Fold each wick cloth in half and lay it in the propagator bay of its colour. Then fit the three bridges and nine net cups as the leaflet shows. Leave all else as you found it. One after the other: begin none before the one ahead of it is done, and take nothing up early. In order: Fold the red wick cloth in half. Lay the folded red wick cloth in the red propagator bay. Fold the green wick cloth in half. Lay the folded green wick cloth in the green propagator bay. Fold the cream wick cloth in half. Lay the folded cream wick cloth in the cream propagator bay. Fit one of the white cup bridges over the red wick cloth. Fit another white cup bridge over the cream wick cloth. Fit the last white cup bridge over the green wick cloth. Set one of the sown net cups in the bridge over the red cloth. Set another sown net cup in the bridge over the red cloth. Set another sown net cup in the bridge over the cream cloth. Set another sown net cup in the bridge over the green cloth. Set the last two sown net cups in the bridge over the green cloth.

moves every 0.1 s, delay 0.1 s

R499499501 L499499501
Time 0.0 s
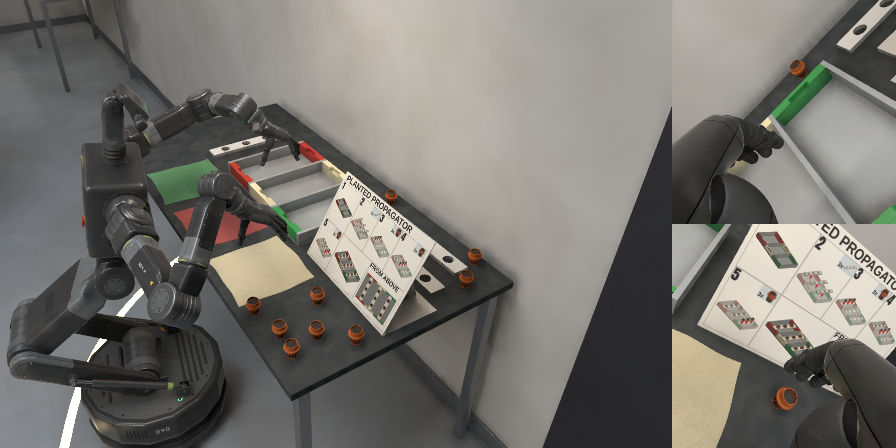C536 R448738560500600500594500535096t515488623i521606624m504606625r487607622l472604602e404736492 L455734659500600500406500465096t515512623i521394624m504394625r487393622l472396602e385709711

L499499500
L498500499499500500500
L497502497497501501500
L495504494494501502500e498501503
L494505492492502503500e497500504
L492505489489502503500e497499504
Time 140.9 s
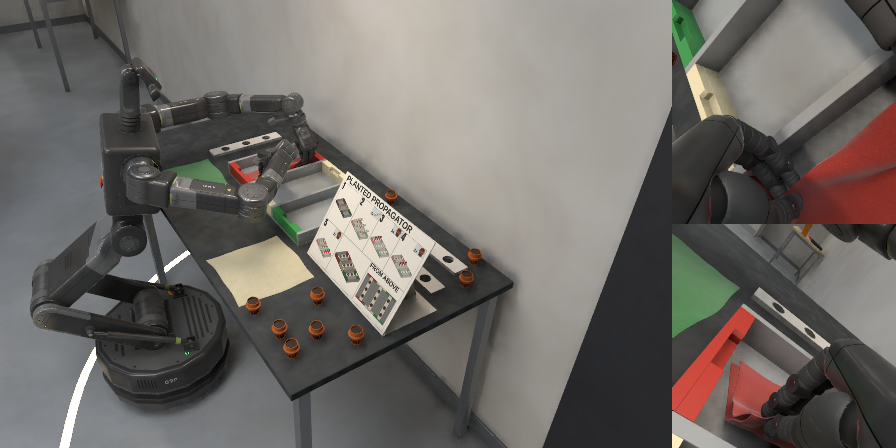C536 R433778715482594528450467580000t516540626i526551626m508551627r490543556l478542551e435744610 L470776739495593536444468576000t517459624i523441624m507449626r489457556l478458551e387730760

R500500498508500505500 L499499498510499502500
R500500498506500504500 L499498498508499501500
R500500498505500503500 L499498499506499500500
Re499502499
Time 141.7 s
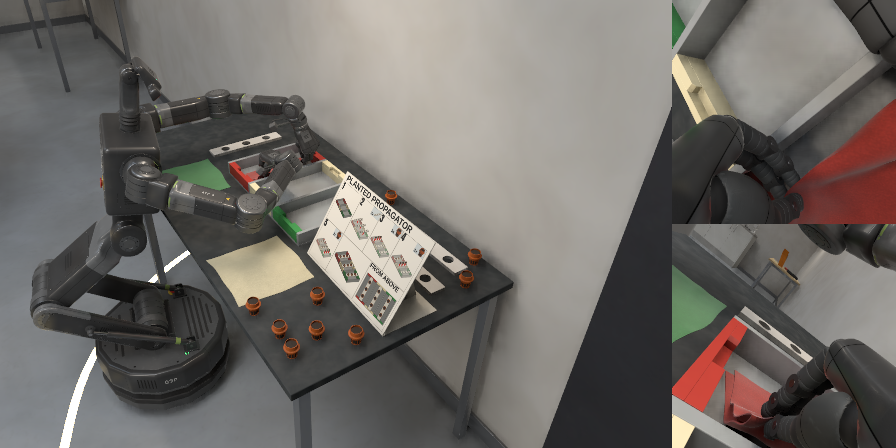C536 R433778714475588540453453575000t516540626i526551626m508551627r490543556l478542551e433751607 L470775739492586550444454569000t517459624i523441624m507449626r489457556l478458551e389727755

hold
R498498501 L498499500
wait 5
Rt500517494i497493497m498492495r500500501l500500501 Lt499492498m499505497r500500501
Rt500507497i498500499m499499497r500500503 Lt498499499i500498500m499499498r500500503l501502502
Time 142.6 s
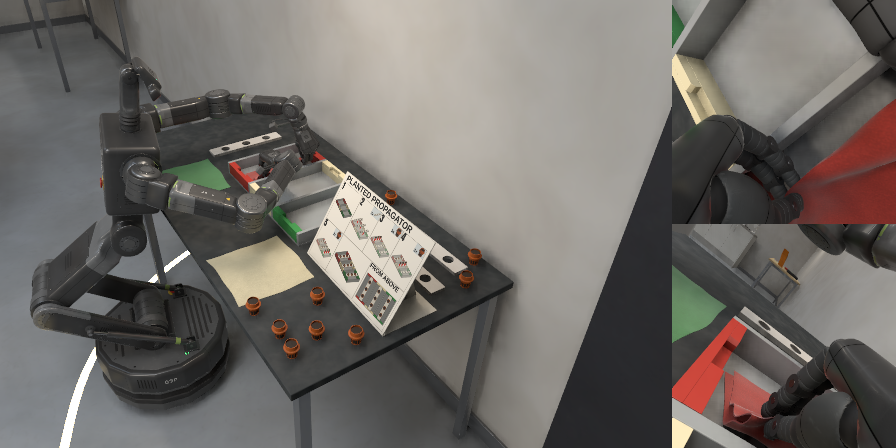C536 R433778715475588540453453575000t516540626i526551626m508551627r490543556l478542551e433751607 L470775739492586550444454569000t517459624i523441624m507449626r489457556l478458551e389727755

Rt500496498i500510501m499508498r500496506l501498506 Lt498507500i501496501m500491499r500502505l501502507
Rt500490499i499514501m499511499r500497508l501498507 Lt498511501i501496501m500488500r500503508l501502505
Rt500488498i499512499m499512499 Lt498512501m500488500r500501504
Rt499492500i499505499m500507500r500500504l500499504 Lt499506501m500494501r500500502l500500502
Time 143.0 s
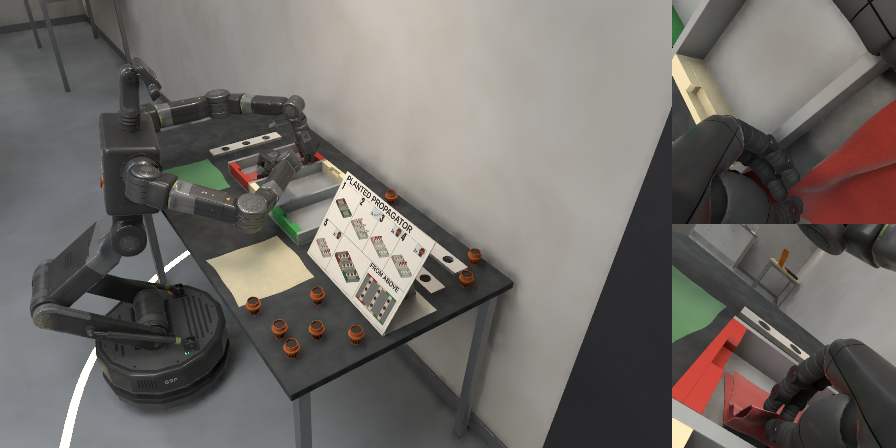C536 R433778715475588540453453575005t516538625i525559627m506557625r490540561l478540556e433751607 L470775739492586550444454569009t516464624i524438625m506442625r490459561l479460556e389727755

Rm500502500r500500502l500500502 Lt500502500r500500502
Lr500501503l500500502
Rr500500501 Lm500501500
Rt500498500 Ll500500501
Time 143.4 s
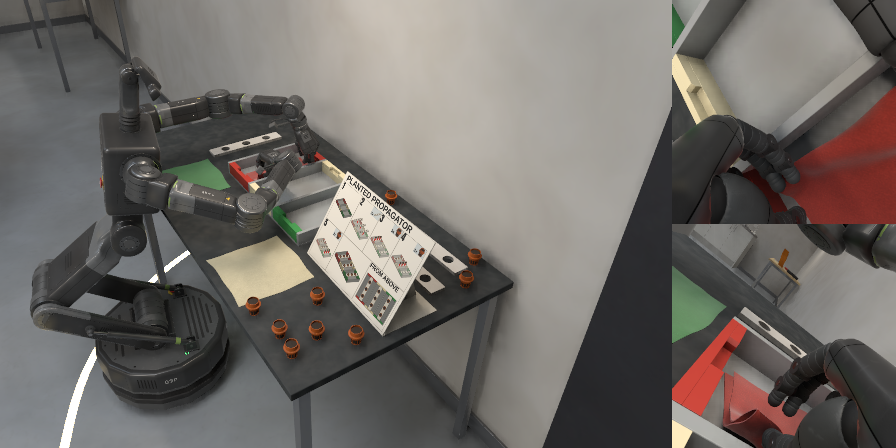C536 R433778715475588540453453575017t515531624i524564626m506564625r490540566l478539560e433751607 L470775739492586550444454569018t515470624i524437625m506436626r490459565l478461558e389727755

hold
Rt499497501 Ll501500501
Rt499496501
hold
R499497500t499496500 L499497500
R499494500 L499495500
R499491501 L498491501
R498488502 L497489501
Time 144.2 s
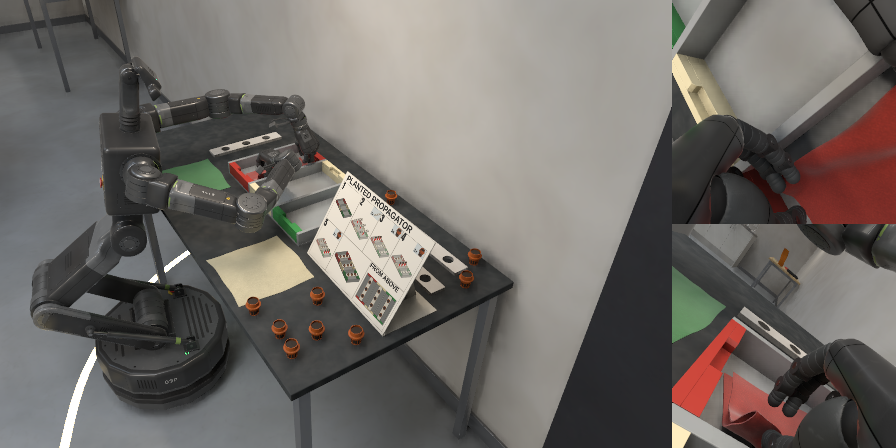C536 R433777715475589539453453575019t515529624i524564626m506563625r490540566l478539560e434750607 L470775739492586550444454569017t515470624i524437625m506437626r490460566l479461560e389726755

R497486502t500501500 L497488502
R497485502t501502500 L497487503
R498485501499500500500 L496487505
R498486501498500499500t500502500 L494487507498500500500
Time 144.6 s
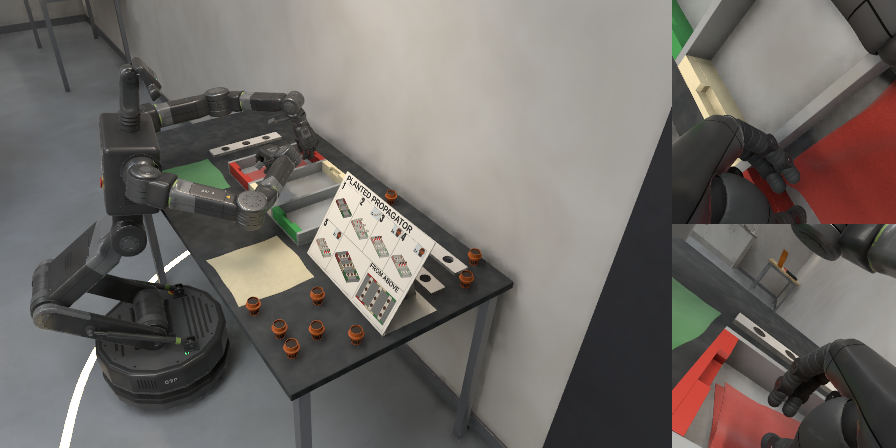C536 R433772716475588540453453575020t515529624i524564626m506563625r490540566l478539560e434748608 L470771740492586550444454569017t515470624i524437625m506437626r490460566l479461560e389725756

R498487499495500497500t500501500 L491488510493501499500
R498487498492500495500 L489488514489501498500
R498486497490500493500 L486488518487501498500e484501525
R498487497489500493500 L485489519486501498500e483502525
